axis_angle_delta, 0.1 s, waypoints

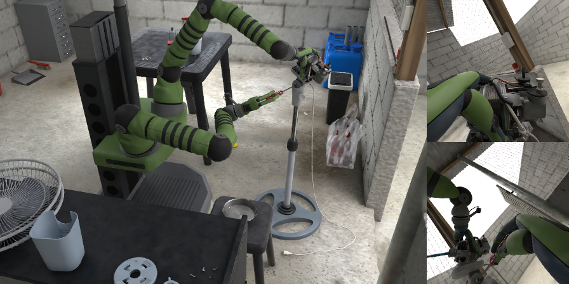R 593 144 861, 70 69 19, 58 -70 41, 9, tips 7 34 147, 22 48 141, 6 68 144. L 744 260 939, 29 38 -88, -45 -76 -47, 83, tips 14 8 143, 23 -95 143, 6 -86 143. Camera 788 -1491 1712, -23 79 -56, 96 26 -3

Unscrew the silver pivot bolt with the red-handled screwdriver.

right position: 0.2 0.3 0.0; gripper: 0.0; thumb: 0.4 2.5 -0.5; index: -0.1 0.0 0.0; middle: -0.1 -2.6 -1.2
left position: 0.0 -0.1 0.4; rotation: -0.68 0.73 0.01 0.1; gripper: 6.8; thumb: 0.2 -3.3 0.2; index: -0.1 1.3 0.2; middle: 0.0 1.9 -0.5
